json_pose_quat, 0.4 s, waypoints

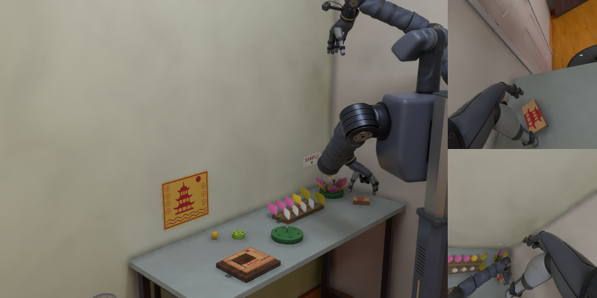R 451 141 1380, 0 0 -100, 100 0 0, 96, tips 15 -12 123, 21 106 124, 4 106 125, -13 107 122, -28 104 102. L 531 -46 760, 0 0 -100, 41 91 0, 91, tips 15 6 125, 24 -100 125, 7 -100 125, -10 -40 66, -22 -39 59. Base. Camera -1357 952 1509, 95 -19 -26, -20 -98 -2
{"right": {"position": [0.451, 0.141, 1.380], "rotation": [0.000, -0.707, -0.707, 0.000], "gripper": 0.096, "thumb": [0.015, -0.012, 0.123], "index": [0.021, 0.106, 0.124], "middle": [0.004, 0.106, 0.125], "ring": [-0.013, 0.107, 0.122], "little": [-0.028, 0.104, 0.102]}, "left": {"position": [0.531, -0.046, 0.760], "rotation": [0.000, 0.211, 0.977, 0.000], "gripper": 0.091, "thumb": [0.015, 0.006, 0.125], "index": [0.024, -0.100, 0.125], "middle": [0.007, -0.100, 0.125], "ring": [-0.010, -0.040, 0.066], "little": [-0.022, -0.039, 0.059]}, "base": [0.000, 0.000, 0.000]}

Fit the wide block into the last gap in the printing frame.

{"left": {"position": [0.530, -0.047, 0.735], "gripper": 0.079, "thumb": [0.015, 0.000, 0.124], "index": [0.024, -0.091, 0.125], "middle": [0.007, -0.092, 0.125], "little": [-0.021, -0.039, 0.059]}}
